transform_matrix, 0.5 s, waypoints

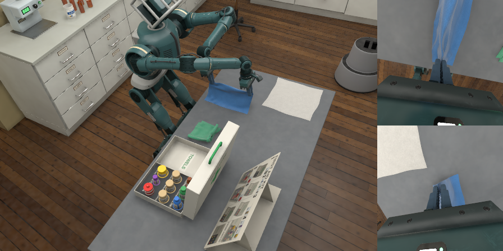R 621 -7 109, 20 5 -98, -2 -100 -5, 6. L 380 -6 110, 21 3 -98, -1 -100 -3, 3. Base. Camera 1055 -1300 1343, -38 56 -74, 87 49 -8
right matrix: 0.979 -0.022 0.203 0.621 -0.032 -0.998 0.046 -0.007 0.202 -0.051 -0.978 0.109; gripper: 0.006
left matrix: 0.977 -0.006 0.214 0.380 -0.013 -1.000 0.029 -0.006 0.214 -0.031 -0.976 0.110; gripper: 0.003
base: 0.000 0.000 0.000

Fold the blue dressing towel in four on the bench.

right matrix: 0.980 -0.023 0.199 0.624 -0.059 -0.982 0.179 0.035 0.191 -0.187 -0.963 0.159; gripper: 0.005
left matrix: 0.976 -0.007 0.216 0.380 -0.044 -0.985 0.165 0.031 0.211 -0.170 -0.962 0.159
